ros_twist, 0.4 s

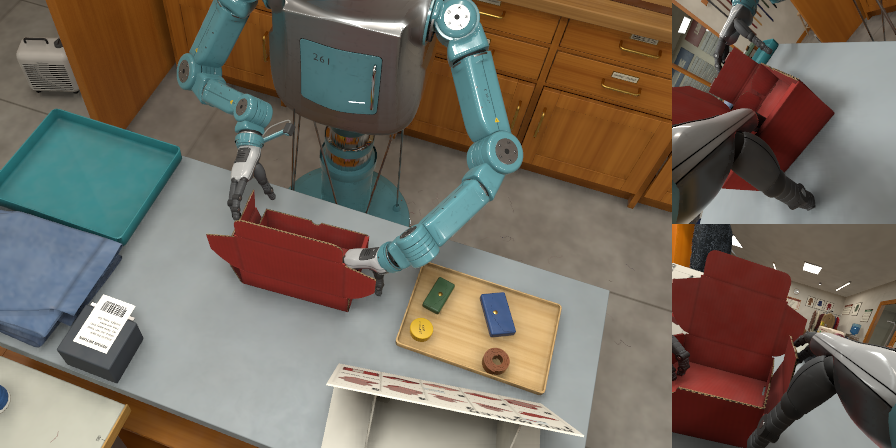R 493 -78 102, 46 42 -79, 89 -20 41, 96, tips 15 -21 119, 21 130 107, 4 98 125. L 557 181 15, 17 -4 -99, 3 100 -4, 90, tips 15 5 124, 21 -98 126, 4 -102 125. Base. Camera 1305 332 1337, -55 -15 -82, -31 95 3

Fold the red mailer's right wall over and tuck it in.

right_twist: {linear: {x: 0.015, y: 0.092, z: -0.024}, angular: {x: -0.47, y: -0.20, z: -0.08}}
right_gripper: {position: 0.096}
right_thumb: {thumb_x: 0.001, thumb_y: 0.005, thumb_z: 0.002}
right_index: {index_x: 0.000, index_y: 0.000, index_z: 0.000}
right_middle: {middle_x: 0.001, middle_y: 0.016, middle_z: -0.002}
left_twist: {linear: {x: 0.000, y: 0.000, z: 0.000}, angular: {x: 0.00, y: 0.00, z: 0.00}}
left_gripper: {position: 0.076}
left_thumb: {thumb_x: 0.000, thumb_y: 0.000, thumb_z: 0.000}
left_index: {index_x: 0.000, index_y: 0.000, index_z: 0.000}
left_middle: {middle_x: 0.000, middle_y: 0.000, middle_z: 0.000}
cmd_vel: {linear: {x: 0.000, y: 0.000}, angular: {z: 0.000}}
